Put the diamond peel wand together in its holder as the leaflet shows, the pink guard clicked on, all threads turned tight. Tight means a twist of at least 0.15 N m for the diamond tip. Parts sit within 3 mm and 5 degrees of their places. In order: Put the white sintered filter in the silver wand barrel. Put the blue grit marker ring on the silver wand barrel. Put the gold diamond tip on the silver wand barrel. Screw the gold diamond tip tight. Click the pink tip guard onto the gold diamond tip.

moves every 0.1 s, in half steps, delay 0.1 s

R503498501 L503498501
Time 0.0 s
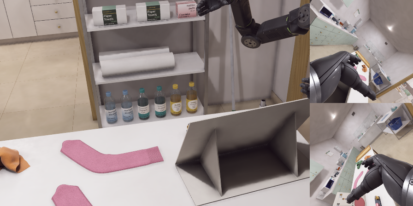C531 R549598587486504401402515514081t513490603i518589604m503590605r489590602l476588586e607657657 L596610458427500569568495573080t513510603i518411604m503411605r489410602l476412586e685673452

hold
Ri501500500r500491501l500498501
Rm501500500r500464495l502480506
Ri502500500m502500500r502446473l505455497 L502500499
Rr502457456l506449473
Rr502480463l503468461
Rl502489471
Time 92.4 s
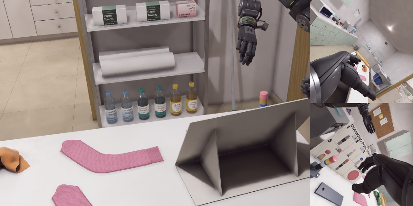C531 R570635540468591474507475403041t513513604i520566605m505566606r492534555l482532550e601574640 L596610458427500569568495573080t513510603i518411604m503411605r489410602l476412586e685673452

hold
hold
hold
hold
hold
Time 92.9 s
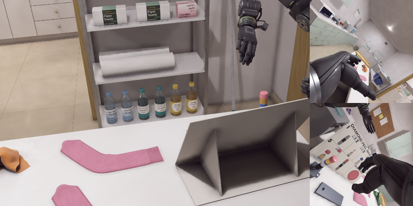C531 R570635540468591474507475403041t513513604i520566605m505566606r492534555l482532550e601574640 L596610458427500569568495573080t513510603i518411604m503411605r489410602l476412586e685673452

hold
hold
hold
hold
hold
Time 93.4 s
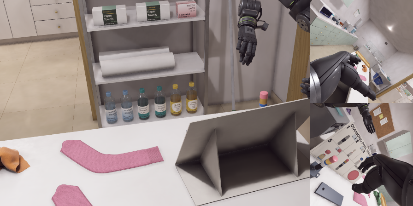C531 R570635540468591474507475403041t513513604i520566605m505566606r492534555l482532550e601574640 L596610458427500569568495573080t513510603i518411604m503411605r489410602l476412586e685673452

done
